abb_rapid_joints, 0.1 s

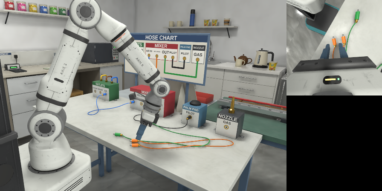R joints 47 16 123 6 60 -168, 307 -237 56, -16 31 -94, 89 45 -1, 30. Torso joints 379. Base. Camera -392 -636 450, 85 46 -27, 49 -87 2
MoveAbsJ [47.2,16.3,123.5,5.9,60.0,-167.9], vmax, fine, tool0;
g_MoveTo 29.6;
Set_torso [379.4];
Set_base [0.0,0.0,0.0];

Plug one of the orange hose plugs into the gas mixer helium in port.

MoveAbsJ [47.2,16.6,123.6,5.9,59.5,-167.9], vmax, fine, tool0;
Set_base [0.1,0.0,0.0];
